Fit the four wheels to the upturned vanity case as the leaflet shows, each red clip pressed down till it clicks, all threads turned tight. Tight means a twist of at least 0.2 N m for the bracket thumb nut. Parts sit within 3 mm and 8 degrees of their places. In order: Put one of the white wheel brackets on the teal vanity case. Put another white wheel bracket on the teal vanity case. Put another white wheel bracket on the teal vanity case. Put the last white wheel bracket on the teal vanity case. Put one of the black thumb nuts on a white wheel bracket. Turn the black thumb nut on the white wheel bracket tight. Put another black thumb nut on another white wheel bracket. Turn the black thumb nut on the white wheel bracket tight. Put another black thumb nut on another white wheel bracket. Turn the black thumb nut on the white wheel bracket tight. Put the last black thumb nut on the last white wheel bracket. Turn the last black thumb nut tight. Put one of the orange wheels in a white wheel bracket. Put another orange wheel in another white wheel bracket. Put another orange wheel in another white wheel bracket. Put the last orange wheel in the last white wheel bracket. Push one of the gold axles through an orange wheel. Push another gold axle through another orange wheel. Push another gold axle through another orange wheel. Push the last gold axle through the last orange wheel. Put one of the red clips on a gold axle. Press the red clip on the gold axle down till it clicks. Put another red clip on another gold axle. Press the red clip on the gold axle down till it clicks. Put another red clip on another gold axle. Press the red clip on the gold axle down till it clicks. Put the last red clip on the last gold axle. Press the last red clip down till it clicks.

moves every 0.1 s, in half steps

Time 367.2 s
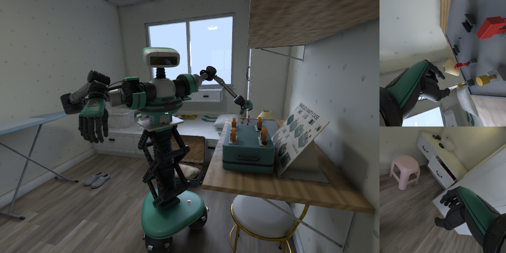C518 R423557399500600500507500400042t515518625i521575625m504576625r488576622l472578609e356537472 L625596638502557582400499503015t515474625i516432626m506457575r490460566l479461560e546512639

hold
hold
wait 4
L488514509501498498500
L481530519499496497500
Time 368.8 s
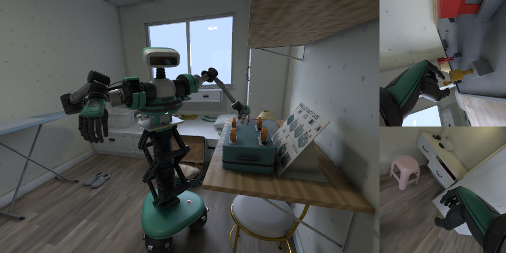C518 R422557399500600500507500400042t515518625i521575625m504576625r488576622l472578609e356537472 L622607644501557582400500501015t515474625i516432626m506457575r490460566l479461560e549515638

Lt500494500i500506500
Li500506500
Lt499495500i500506500
Lt499495500i500506500
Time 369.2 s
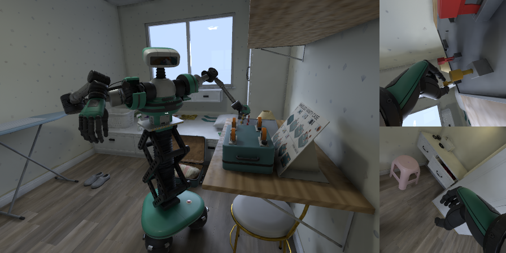C518 R423557399500600500507500400042t515518625i521575625m504576625r488576622l472578609e356537472 L623607644501557582400500501005t515468625i516439626m506457575r490460566l479461560e549515638

Lt500495500i501507500
Lt500499499i500503499
Lt501494498i501508497m500500499r500500499l500500499
Lt501488496i502512495m500500497r500500497l500500497
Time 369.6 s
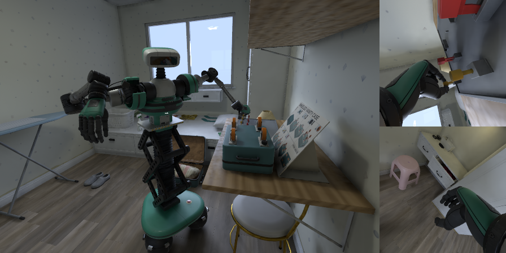C518 R423557399500600500507500400042t515518625i521575625m504576625r488576622l472578609e356537472 L623607644501557582400500501002t515467625i516442626m506456574r490460565l479461559e549515638

Lt501484495i502514495
Lm500500497r500500497l501500497
Lm500500497r500500497
Li502514495m500500497l501499498
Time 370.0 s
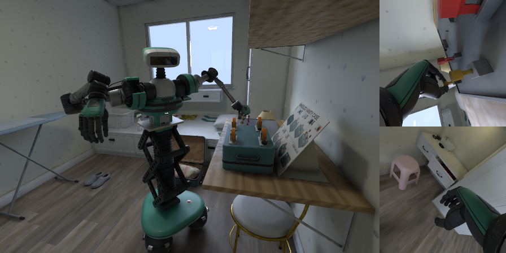C518 R423557399500600500507500400042t515518625i521575625m504576625r488576622l472578609e356537472 L623607644501557582400500501001t515466624i516442626m506456571r491460562l479461556e549515638

Lm500500497r500500497l500500498
hold
L500494500m500500497r499500497l500500498
L500474500
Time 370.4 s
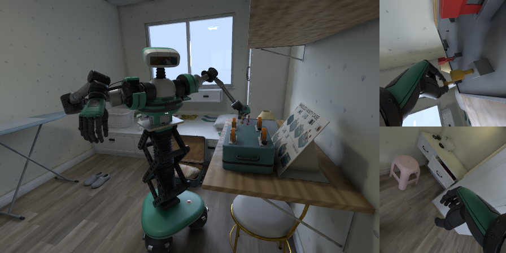C518 R423557399500600500507500400042t515518625i521575625m504576625r488576622l472578609e356537472 L623606644501557582400500501001t515466624i516442626m506456567r490460558l479461553e548515638

L500450500m500500497r500499498l500499498
L500430500
L498420499m500500497l500499499
L498412499m500499498r499499499l500499499
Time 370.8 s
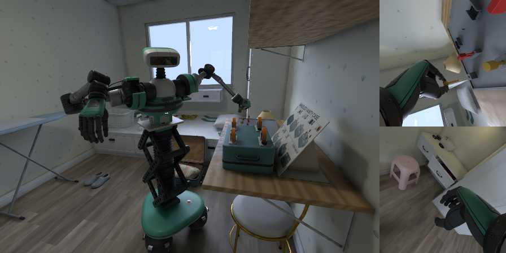C518 R423557399500600500507500400042t515518625i521575625m504576625r488576622l472578609e356537472 L623593644501558582400500501001t515466624i516442626m507456564r491459557l479460552e543508640

L500406500
L500402500
L500404500r500498499l500499500
L500408500502500501500
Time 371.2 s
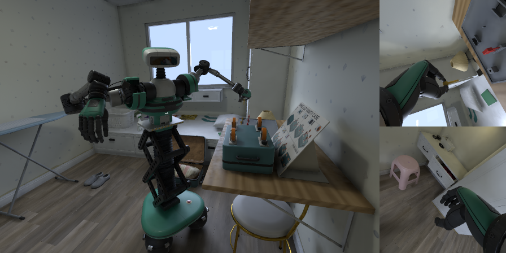C518 R423557399500600500507500400042t515518625i521575625m504576625r488576622l472578609e356537472 L623570644501558582400501501002t515466624i516442626m507455563r490457556l478458551e534500642

L498416499
L498436499
L500456500
L502476501
